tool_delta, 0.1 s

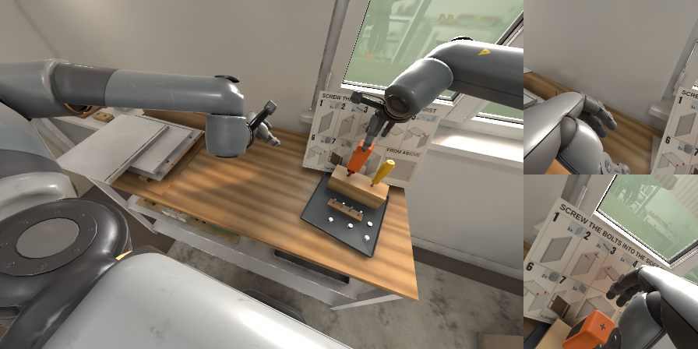R 320 359 428, 0 100 0, 54 -1 84, 70, tips 17 4 124, 27 90 125, 6 90 125, -16 90 121. L 26 346 424, 64 71 30, 42 0 -91, 49, tips 17 -14 124, 27 -79 125, 6 -80 125, -16 -81 121. Base. Head 23 51. Camera 1374, 0 78 63, 100 0 0

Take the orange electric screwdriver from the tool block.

R499499513500500500501t500501500i500500500m500500500r500498500 L500500500500500500501t500500500i500500500m500500500r500500500 B500500500
